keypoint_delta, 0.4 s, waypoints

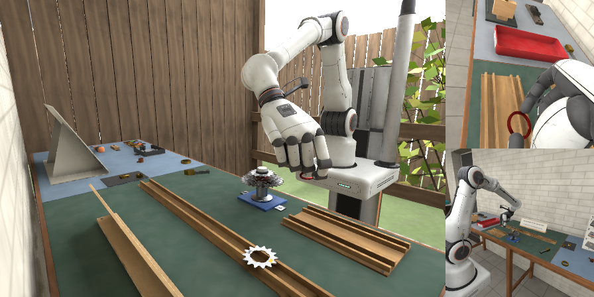R 201 197 552, 24 97 4, 19 -1 -98, 21, tips 24 38 154, 24 96 156, 9 63 91, -14 60 82, -31 59 74. Base. Camera 302, 0 22 98, 100 2 0

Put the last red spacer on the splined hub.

R462497562475505474455506504t500503499i500498499m500500500r500500500l501500500 B500500500
